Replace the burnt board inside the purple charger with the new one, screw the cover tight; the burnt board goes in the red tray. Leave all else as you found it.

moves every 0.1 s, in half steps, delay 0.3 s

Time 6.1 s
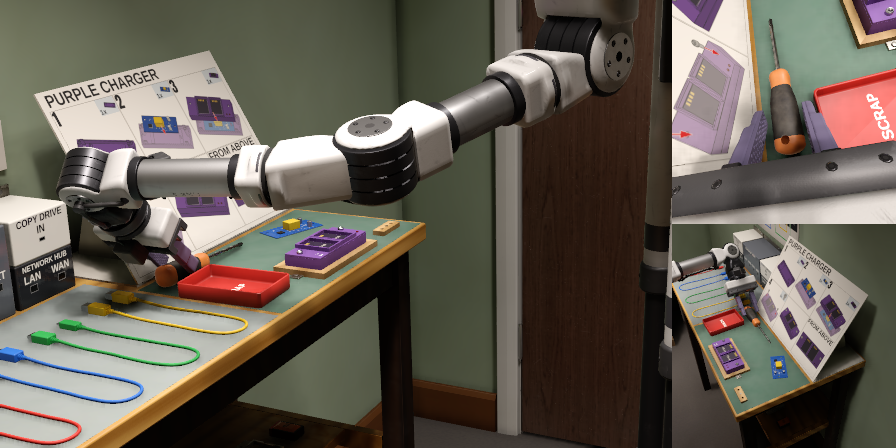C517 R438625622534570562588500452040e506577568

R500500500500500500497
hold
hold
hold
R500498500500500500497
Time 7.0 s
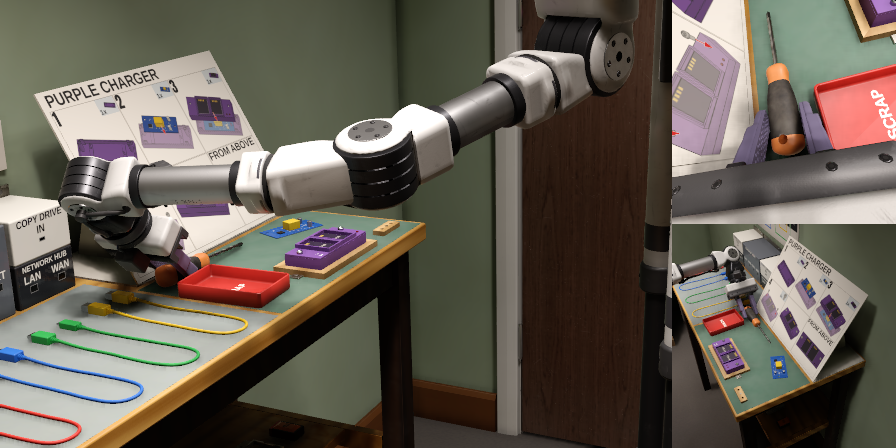C517 R437626622534571562588500452033e506577568

R500488500
R500476500500500500497
R500468498
R500468498
R500480500
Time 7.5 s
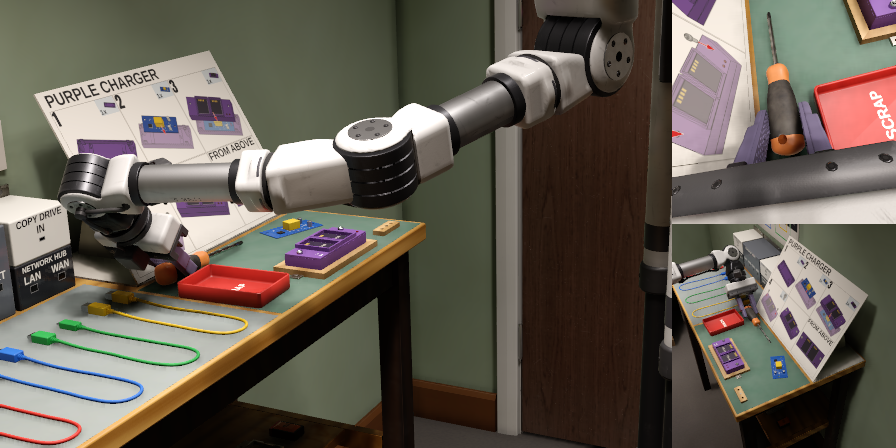C517 R437624622534571562588500452033e506576568

R500492500500500500497
hold
hold
R500490502494500503500
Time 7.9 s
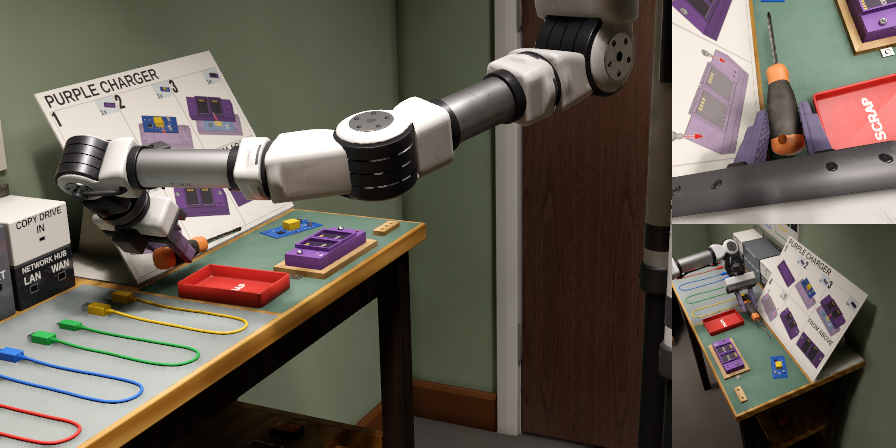C517 R437619621534571562588500452033e506574567

R503476504483500509500e503466483
R505454507469500518500
R506436513458500524500
R513424526446500530500
R521420539437500534500
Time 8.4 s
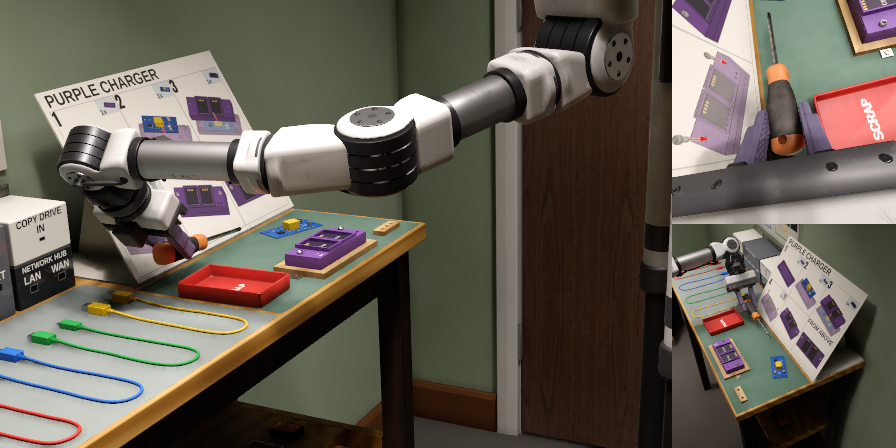C517 R438616622531577556588500452033e507568564

R530420554429500537500
R536426565428500539500
R540438576430500539500
R542452578433500536500
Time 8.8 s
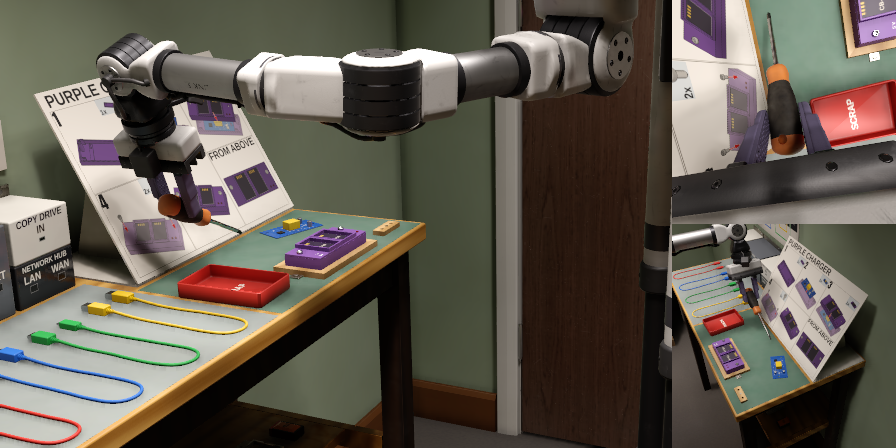C517 R441601628511598519588500452033e507544564

R542468576441500531500
R537480569448500526500
R527490550463500519500
R518496533476500514500
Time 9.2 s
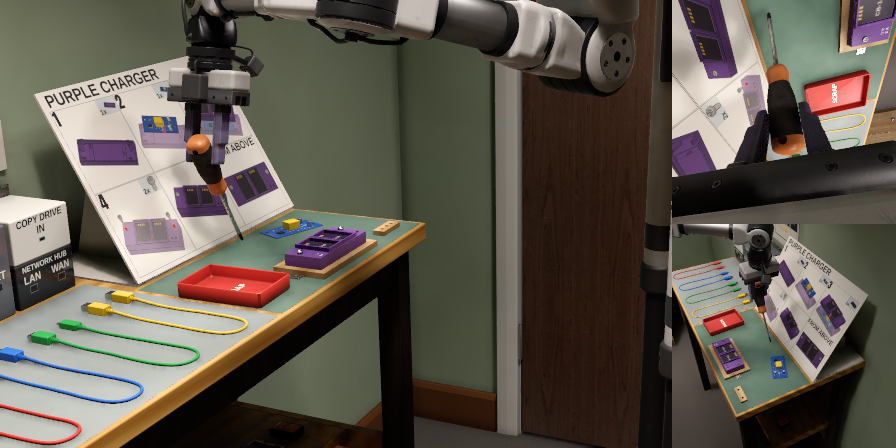C517 R450589645481592465588500452033e500523584

R509506515489500506500
R503512508
R500512500
R500506500500500500500
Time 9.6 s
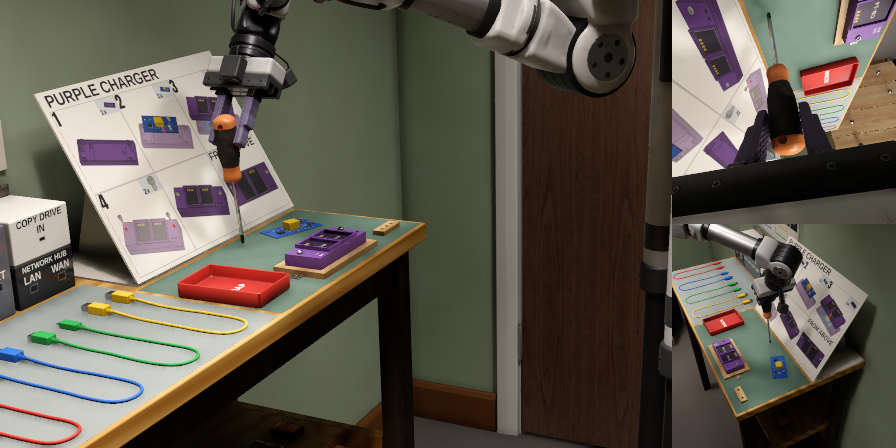C517 R454588652471580448588501452033e497519599

hold
hold
R500506502507500495500
R503506504517500491500
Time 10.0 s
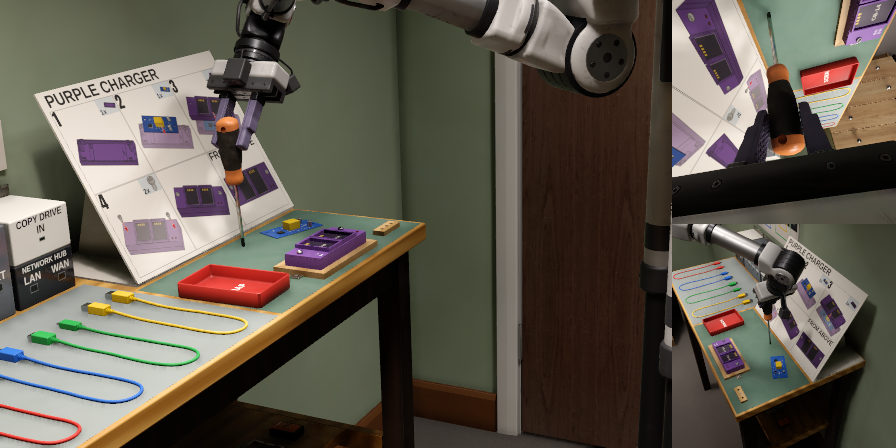C517 R455589653471580447588500452033e497519600

R503506508528500485500
R504508509537500481500
R504510511543500478500
R506510513546500475500
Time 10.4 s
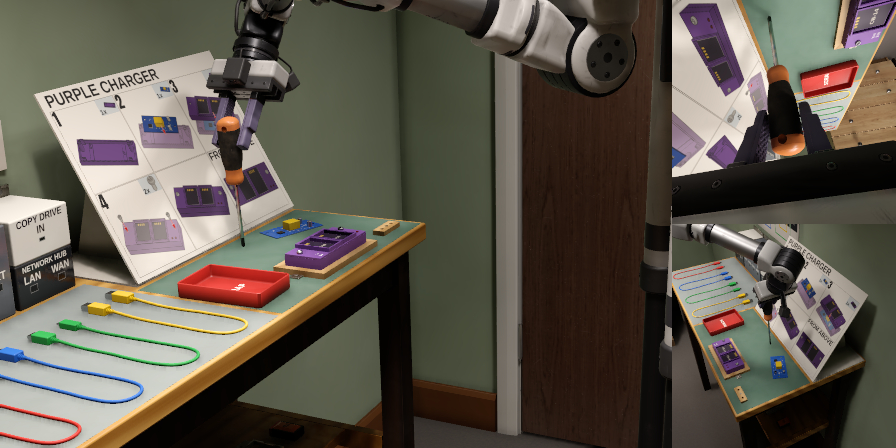C517 R455589653474584453588500452034e497520596

R506512513546500475500
R504514511543500478500
R503516508533500482500
R501516506524500488500
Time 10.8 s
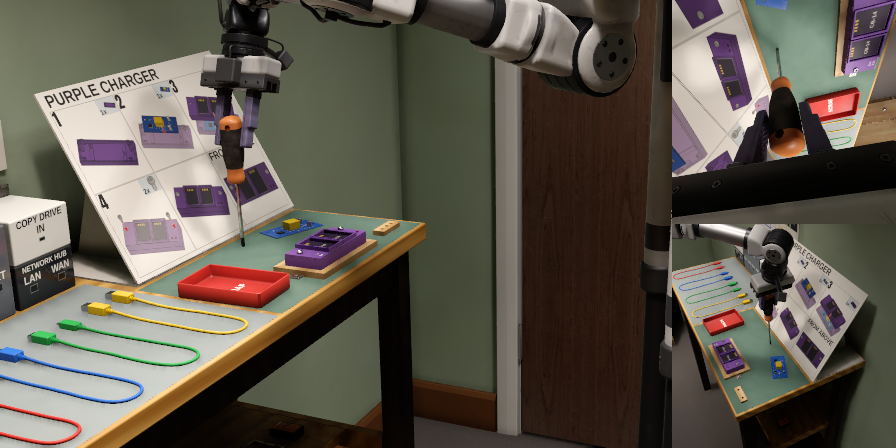C517 R456589655489597479588500452034e499527584

R501516504515500493500
hold
hold
hold
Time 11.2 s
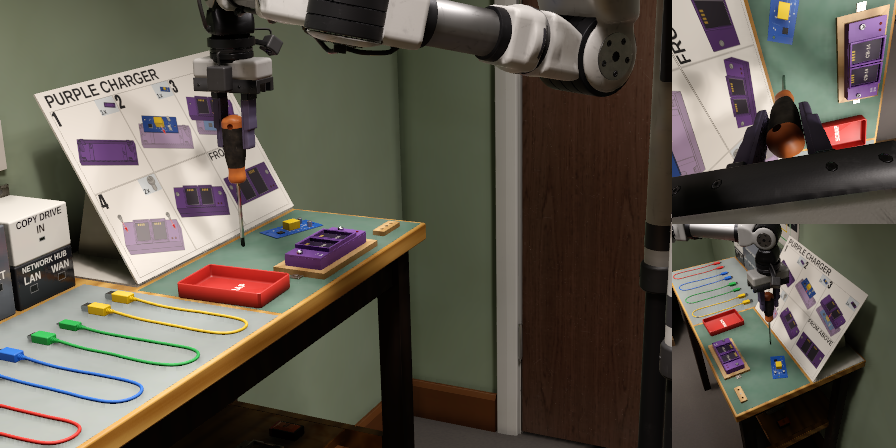C517 R457590657499600499588500452034e500533578

R498510500502500500490
R498508500
hold
R500504500
R500490500
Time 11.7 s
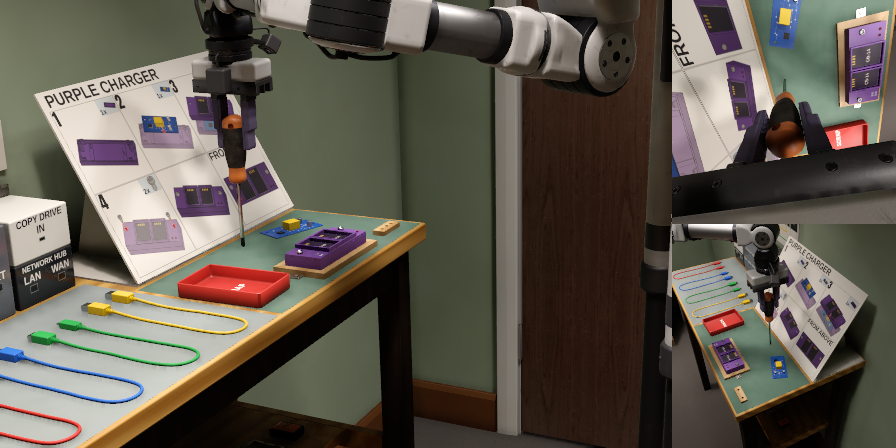C517 R457590657500600500588500452034e500534577

R500470500500502500500
R506434499500512500500
R516414499500526500500
R536430496500556500500
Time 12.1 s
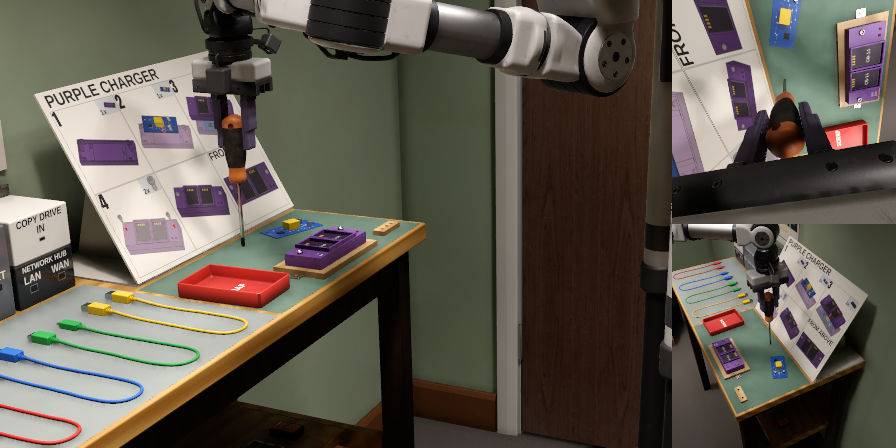C517 R457589657500600501588500452033e500533577

R554464492500586500500
R565488490500606502500
R570498492500612502500
R572502491500614502500
